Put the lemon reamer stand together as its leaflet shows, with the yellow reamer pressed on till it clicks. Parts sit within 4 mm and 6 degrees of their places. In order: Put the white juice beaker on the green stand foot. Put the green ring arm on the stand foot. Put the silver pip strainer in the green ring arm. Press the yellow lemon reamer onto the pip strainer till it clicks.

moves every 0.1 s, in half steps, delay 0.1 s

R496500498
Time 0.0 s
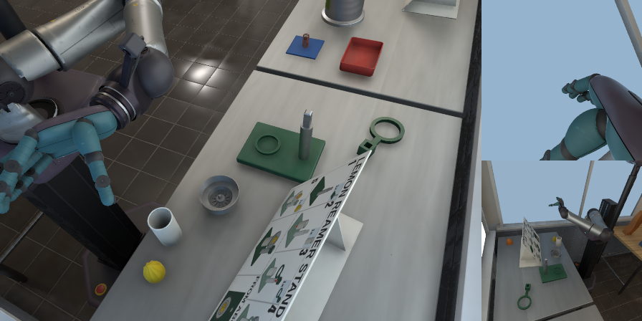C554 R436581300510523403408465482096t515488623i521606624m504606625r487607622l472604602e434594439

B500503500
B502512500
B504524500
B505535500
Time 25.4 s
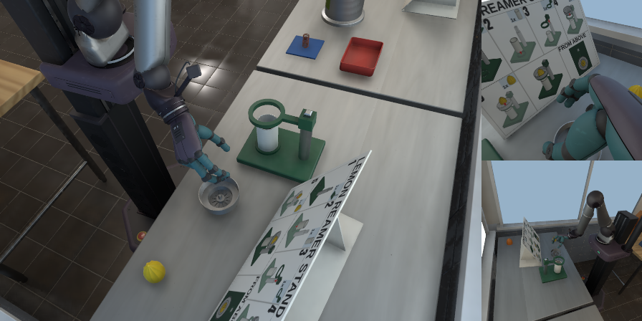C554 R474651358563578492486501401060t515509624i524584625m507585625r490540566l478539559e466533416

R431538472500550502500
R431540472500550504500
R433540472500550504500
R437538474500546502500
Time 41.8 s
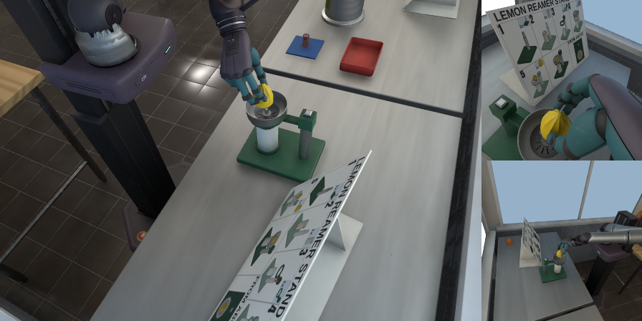C554 R501634396540591490477500403033t515521624i524569626m506571625r490542556l478542551e444557501

hold
R498506498
hold
hold
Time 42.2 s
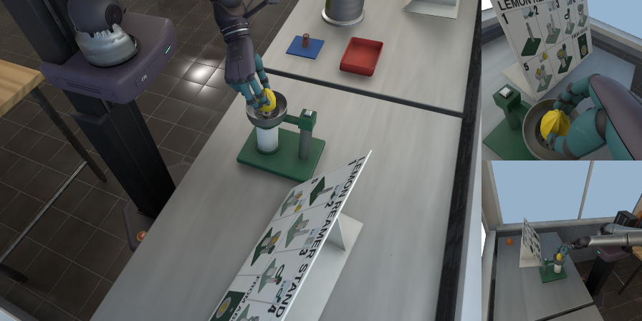C554 R502637397541591491477500403033t515521624i524569626m506571625r490542556l478542551e445557501

hold
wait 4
R496508496498500496500
R496516494
R494520494498500496500
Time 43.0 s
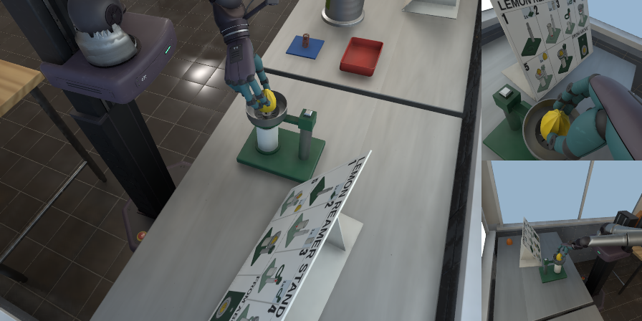C554 R502638397542590490477500403033t515521624i524569626m506571625r490542556l478542551e446557500

R496520496
R496522498
R498522498
R498522498
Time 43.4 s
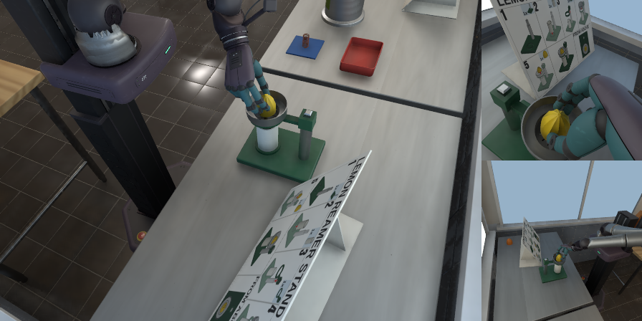C554 R501642397543590490477499403033t515521624i524569626m506571625r490542556l478542551e447558500

R498520498t501521495i498489497m501490497r500501500
R498520498
R498524498
hold
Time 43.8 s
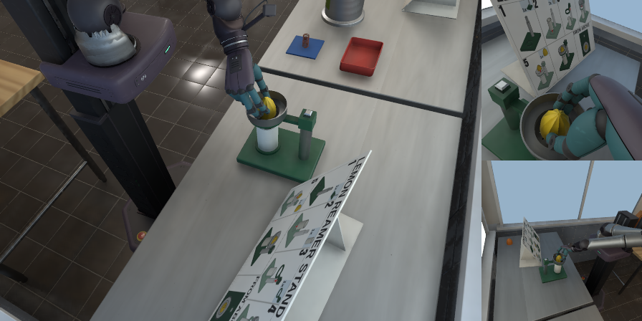C554 R501644396543589489477499403034t516521624i524569625m507570625r490542556l478542551e449558499

hold
R500510498
R500500500
R500492498
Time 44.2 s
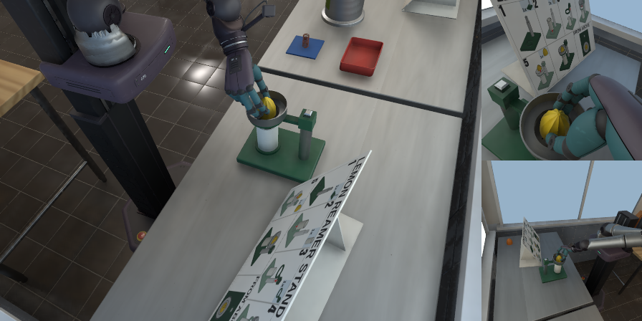C554 R501644396543590489478499403034t516521624i524569625m507570625r490543556l478542551e448558499

R500486498
Rt502522495i498491498m499491497
R498490500
hold
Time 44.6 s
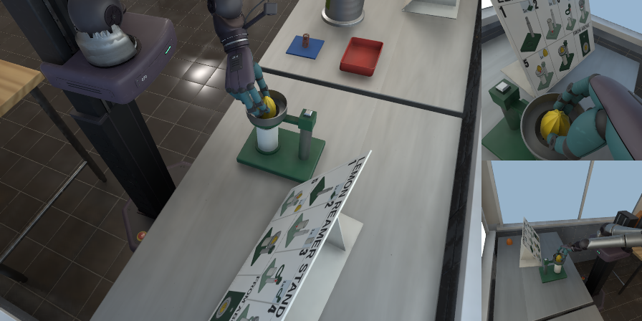C554 R502642396542590490477500403034t515521624i523569626m507571625r490543556l478542551e448558499

hold
Ri499489497
hold
R498500498
R498506498
R498508498
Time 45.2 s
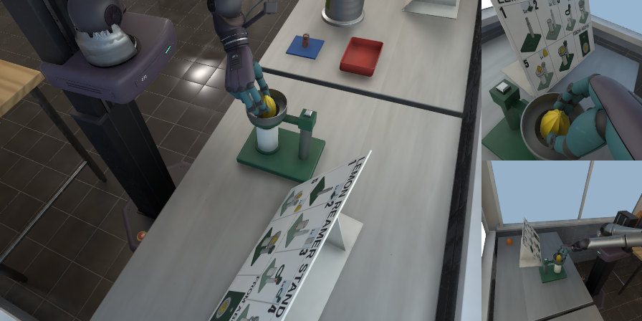C554 R502642397543590490477499403033t515521624i524569626m506571625r490543556l478542551e448558499

hold
hold
R496500498
hold
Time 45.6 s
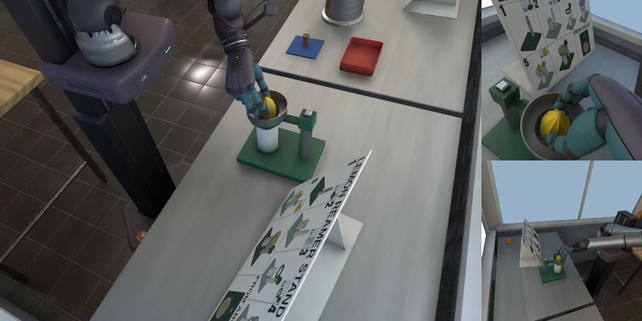C554 R502643396543590490477499403034t515521624i524569626m507571625r490543556l478542551e448558499

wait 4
R496500498
hold
hold
R498498498t501511498i499495499m500495499
R498496498t499500500i499500500m500499500
R498492498t500498500i500502500m500502500
R498486498t500496500i500504500m500504500
R498468500t500496500i500505500m500505500
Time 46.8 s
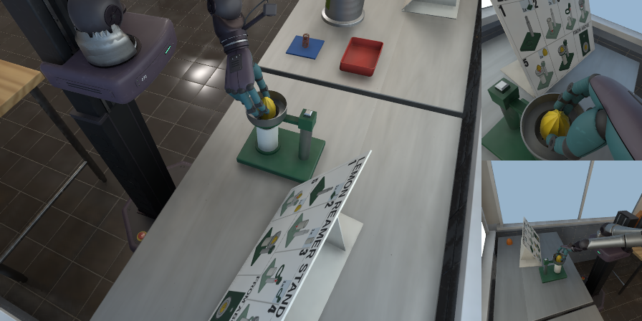C554 R501643396543590490477499403037t515519624i523571626m507572625r490543556l478542551e448557499

R496446500t500498500i500505500r500500501l500500501
R498414498500500496500r500500503l500498504e456492517
R496392498500500492500r500499503l500499503
R496388498498500488500t500501500r500498506l501498505
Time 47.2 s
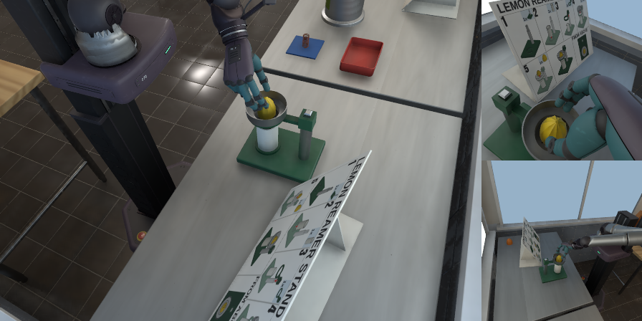C554 R501633396543589490477500403045t515516624i523576626m507576625r490542558l478541553e441556501

R496402498498500488500l500500503
R496434498r500500504l500500503
Rr500500502l500500502
Rr500500502
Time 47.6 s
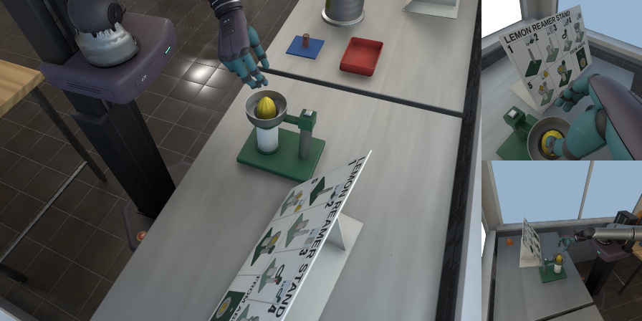C554 R501618396548587489477500403044t515517624i523576626m507576625r490541564l478540557e435554503

hold
Rr500500502l501500501
hold
hold
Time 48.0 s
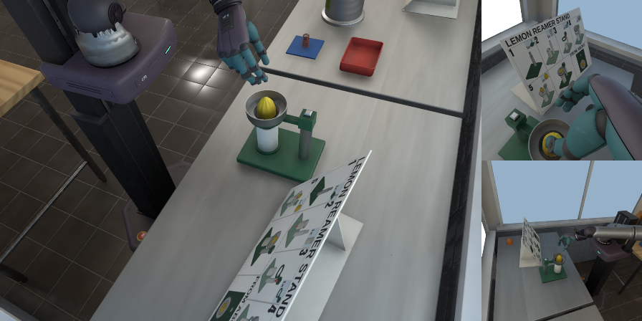C554 R501617396549587489477500403044t515517624i523576626m507576625r490540566l478540559e435554503

Rl500499501
hold
hold
hold
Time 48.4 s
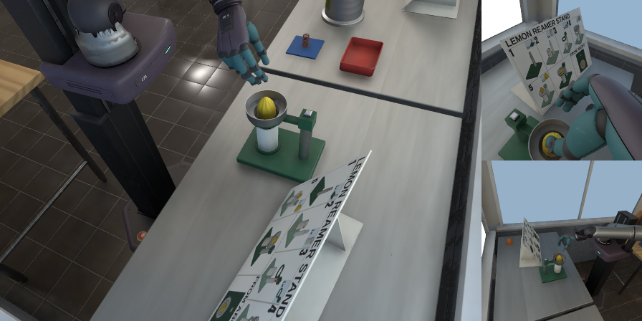C554 R501617396549587489477500403044t515517624i523576626m507576625r490540566l478539560e435554503

hold
hold
hold
hold
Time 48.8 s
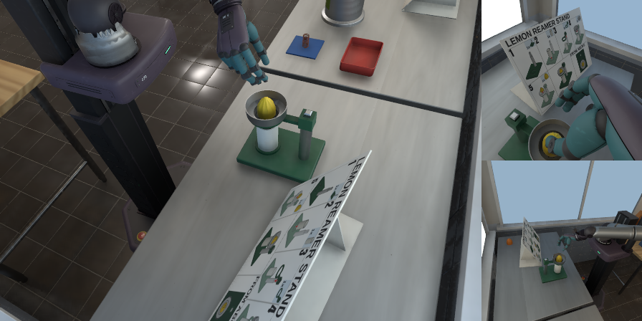C554 R501617396549587489477500403044t515517624i523576626m507576625r490540566l478539560e435554503

done
